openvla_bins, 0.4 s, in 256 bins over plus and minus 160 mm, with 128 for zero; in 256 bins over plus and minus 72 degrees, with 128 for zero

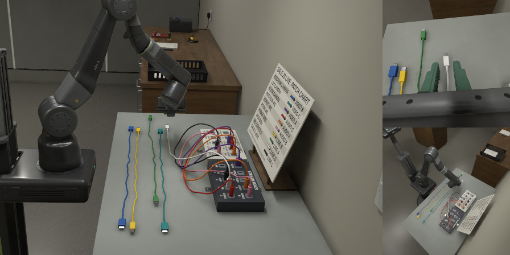R -90 -66 1898, -11 25 96, 99 2 10, 24. Base. Camera 1664, 6 -92 -39

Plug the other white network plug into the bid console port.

126 157 144 128 128 128 55 128 128 128
